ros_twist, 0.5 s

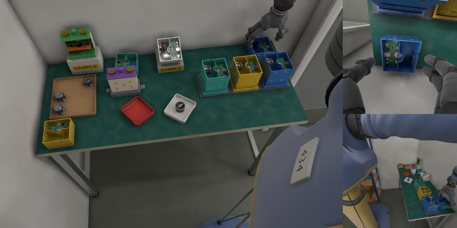R 146 -891 92, 7 -14 -99, 91 42 0, 112, tips 0 -68 176, 15 66 178, -15 66 178. Base. Camera 286 126 980, 15 -50 -85, -96 -27 -1

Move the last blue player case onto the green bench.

twist: {linear: {x: 0.003, y: -0.001, z: -0.058}, angular: {x: -0.01, y: 0.01, z: -0.05}}
gripper: {position: 0.113}
thumb: {thumb_x: 0.000, thumb_y: 0.000, thumb_z: 0.000}
index: {index_x: 0.000, index_y: 0.000, index_z: 0.000}
middle: {middle_x: 0.000, middle_y: 0.000, middle_z: 0.000}
cmd_vel: {linear: {x: 0.000, y: 0.000}, angular: {z: 0.000}}
